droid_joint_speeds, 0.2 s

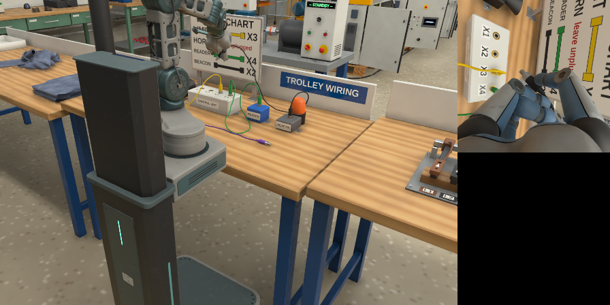R joints -58 65 -8 124 -29 18 44, 587 243 1110, 66 38 -65, 71 -59 38, 0, tips 0 22 127, 15 0 156, 0 -18 95, -15 0 156. Torso joints 595. Base. Camera -718 -719 1468, 73 51 -46, 58 -82 0

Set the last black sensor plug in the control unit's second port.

[-0.47, -0.20, -0.07, 0.28, 0.91, -0.58, -1.15, 1.00, 0.000, 0.000, 0.000, 0.000, 0.000, 0.000, 0.000, 0.000, 0.000, 0.000, 0.000, 0.000, 0.000, 0.000, 0.000, 0.00]
